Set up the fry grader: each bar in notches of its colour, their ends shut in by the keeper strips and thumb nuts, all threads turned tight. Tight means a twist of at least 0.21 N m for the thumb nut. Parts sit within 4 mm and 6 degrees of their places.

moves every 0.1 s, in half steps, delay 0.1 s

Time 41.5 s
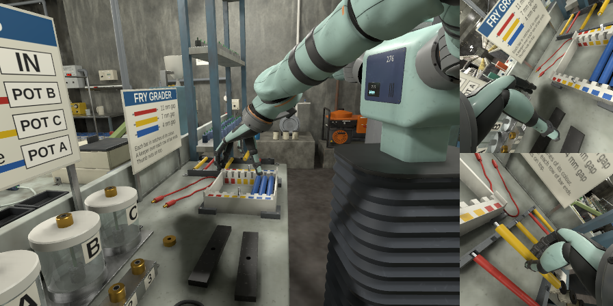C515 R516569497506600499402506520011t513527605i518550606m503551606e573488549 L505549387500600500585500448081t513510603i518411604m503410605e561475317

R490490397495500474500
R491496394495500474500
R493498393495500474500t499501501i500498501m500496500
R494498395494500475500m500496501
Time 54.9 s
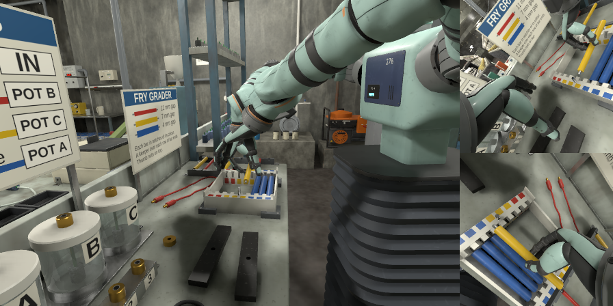C515 R513569437556582489419557517012t513526604i518551606m503551605e543494500 L505549386500600501585500448081t513510603i518411604m503410605e561475316

R503506505498500501500
hold
hold
R499508503498504501500
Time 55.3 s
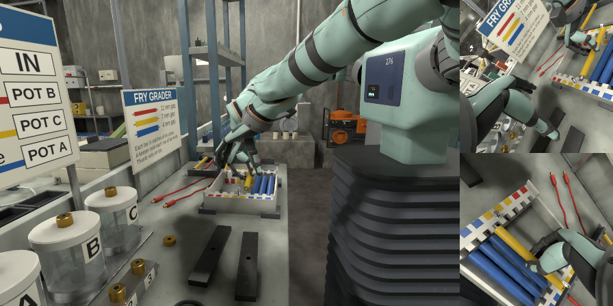C515 R513573437556582489420557516012t513526604i518551606m503551605e543496499 L505549387500600500585500448081t513510603i518411604m503410605e561475316

R497518502498508501500
R499522503
R502522503
R501520502
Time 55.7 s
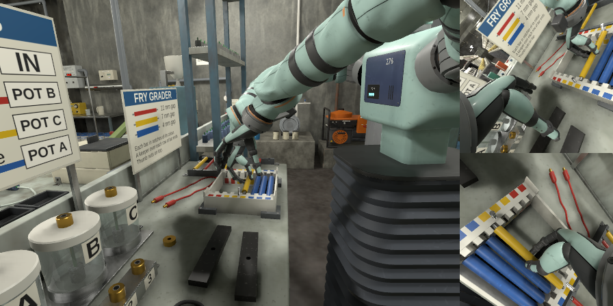C515 R512576437556582487420557519012t513526604i518551606m503551605e543499499 L505549386500600501585500448081t513510603i518411604m503410605e561475316

R503518501
R504510502
hold
hold
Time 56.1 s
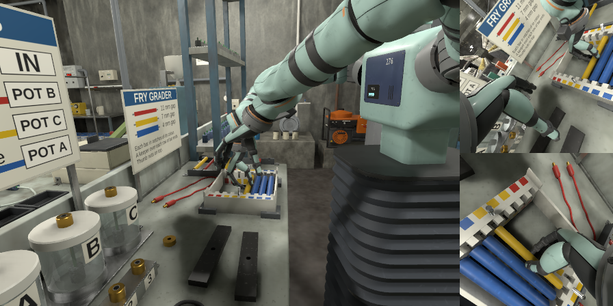C515 R512581437556582487420557519012t513526604i518551606m503551605e543502498 L505549387500600501585500448081t513510603i518411604m503410605e561475316

hold
hold
hold
R502496503
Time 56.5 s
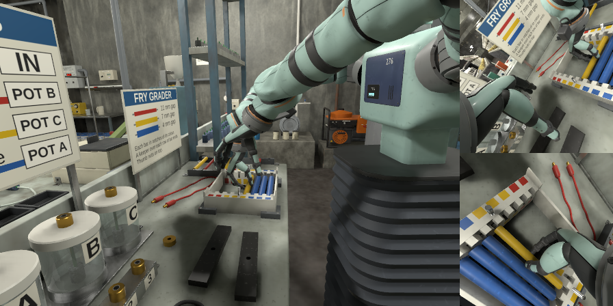C515 R512581437555582487420557519012t513526604i518551606m503551605e543502498 L505549387500600501585500448081t513510603i518411604m503410605e561475316

hold
hold
hold
Rt500503499i500497499m500499499
Rt501500500i500499500m500499500
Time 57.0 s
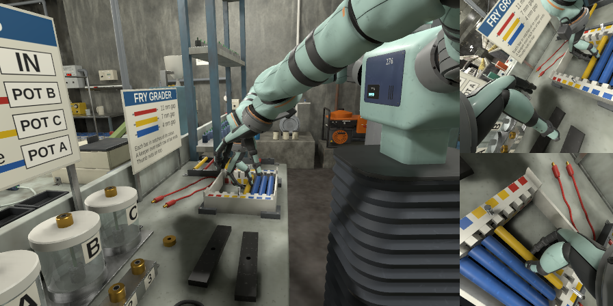C515 R512581437555582487420557519012t513526604i518551606m503551605e543502498 L505549387500600501585500448081t513510603i518411604m503410605e561475316

Rt500499500i500501500m500501500
Rt500499500i500502500m500502500
Rt500498500i500503500m500503500
Rt500497500i500503500m500503500
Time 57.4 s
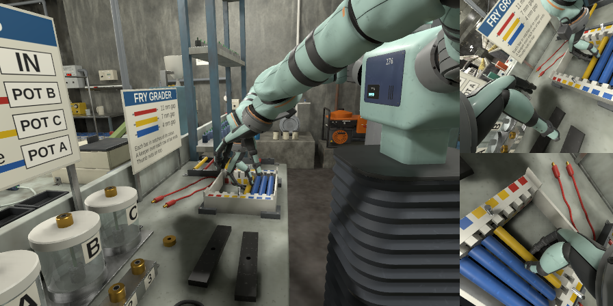C515 R512581437555582487420557519015t513525605i518552606m503553605e543502498 L505549387500600501585500448081t513510603i518411604m503410605e561475316

Rt500498500i500504500
hold
Ri500501500
hold
R501496502
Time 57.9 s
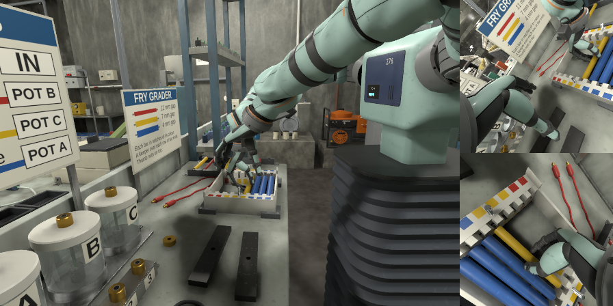C515 R512581437555582487420557519020t513523605i518556606m503555605e543502498 L505549387500600501585500448081t513510603i518411604m503410605e561475316

R501494502
R499480503
R493458504
R491440513500500504500
R495426525502500511500
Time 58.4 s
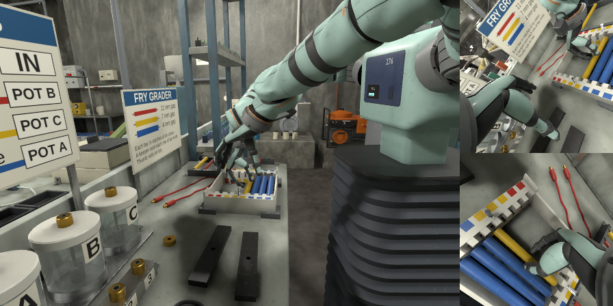C515 R512578437555582487420557519020t513523605i518556606m503555605e543499499 L505549387500600501585500448081t513510603i518411604m503410605e561475316

R494436549504500517500
R489466579505498518500
R485488598504498521500
R485496602505500523500
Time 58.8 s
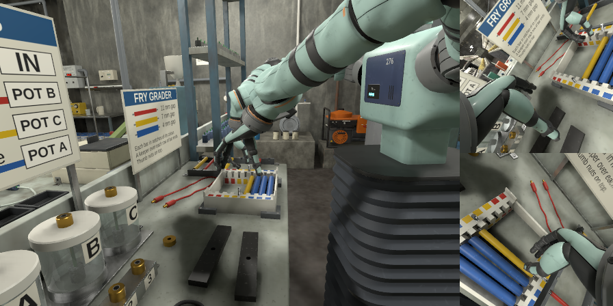C515 R508565448545588489414547520020t513523605i518556606m503555605e545489510 L505549386500600501585500448081t513510603i518411604m503410605e561475316

R485496602507500522500
R484498601507498522500
R484498601505498523500
R486496600505500523500e542498558
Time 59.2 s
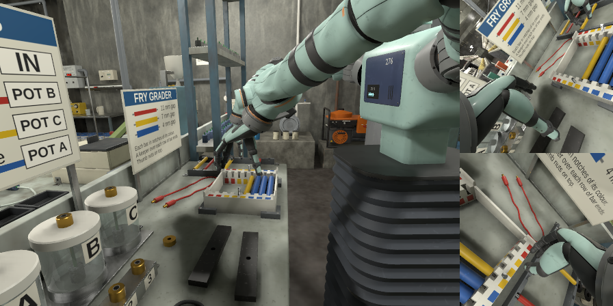C515 R503565471529595493407530520020t513523605i518556606m503555605e553488527 L505549387500600501585500448081t513510603i518411604m503410605e561475316

R486496600507500522500e543498551
R486498600507498522500e547498551
R486510592505498523500
R487530580504500521500
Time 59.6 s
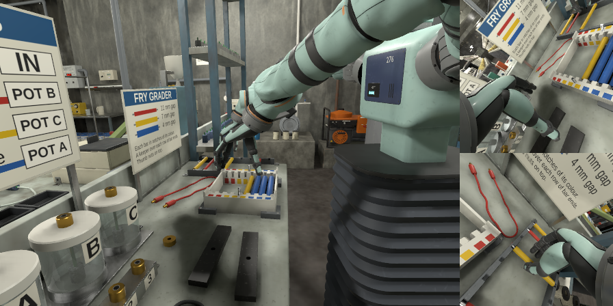C515 R499564493512599497403513520020t513523605i518556606m503555605e563487540 L505549387500600500585500448081t513510603i518411604m503410605e561475316

R493544555503500515500
R498548523503500508500
R500534504503500505500
R502514499
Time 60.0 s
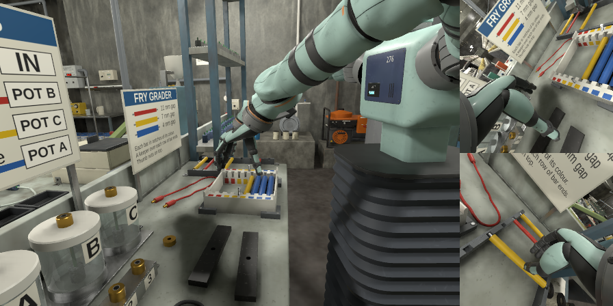C515 R496574506501600499402502520020t513523605i518556606m503555605e568493545 L505549387500600500585500448081t513510603i518411604m503410605e561475316

hold
hold
hold
hold
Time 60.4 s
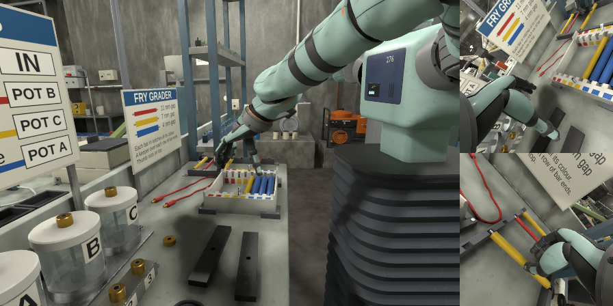C515 R496576506500600500402500520020t513523605i518556606m503555605e568495544 L505549387500600500585500448081t513510603i518411604m503410605e561475316

R502496499
R501496497
hold
hold
hold
